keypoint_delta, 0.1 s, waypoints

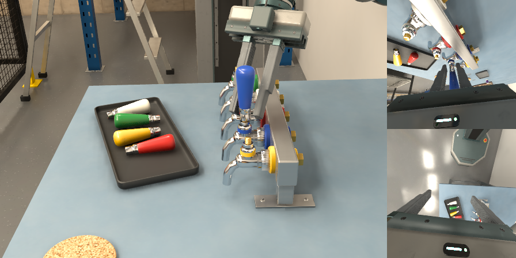R -164 110 1111, 0 100 0, 99 0 -11, 128. L 74 361 716, -28 77 -57, 89 -2 -46, 30. Camera 471, -2 48 87, 100 4 0

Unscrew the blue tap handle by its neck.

R499500500501499499501500500 L535498469419500535455499573
